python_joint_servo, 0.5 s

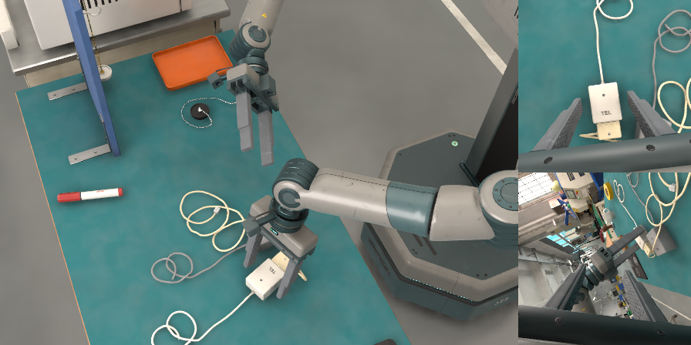R joints 60 30 -71 88 -52 20 57, 726 64 174, 32 94 -13, -53 7 -84, 66. L joints 82 30 -94 73 -109 74 -112, 784 248 31, 24 10 -96, 37 -93 0, 80. Torso joints 685. Camera 1038 789 1254, -23 -52 -82, -92 39 1
right.servo_j([1.046, 0.526, -1.235, 1.528, -0.910, 0.354, 0.993])
right.gripper.move(0.066)
left.servo_j([1.429, 0.528, -1.637, 1.274, -1.903, 1.294, -1.953])
left.gripper.move(0.080)
torso.move(0.685)

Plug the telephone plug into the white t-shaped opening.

left.servo_j([1.546, 0.569, -1.601, 1.398, -1.838, 1.430, -1.912])
